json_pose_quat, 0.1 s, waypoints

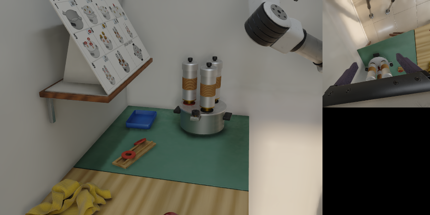R 533 -158 419, 0 0 -100, 0 100 0, 110. Base. Camera 466 1092 633, 33 -86 -38, -94 -35 -1
{"arm": {"position": [0.533, -0.158, 0.419], "rotation": [0.000, 0.000, -1.000, 0.000], "gripper": 0.110}, "base": [0.000, 0.000, 0.000]}

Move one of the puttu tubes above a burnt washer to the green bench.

{"arm": {"position": [0.544, -0.155, 0.411], "gripper": 0.084}}
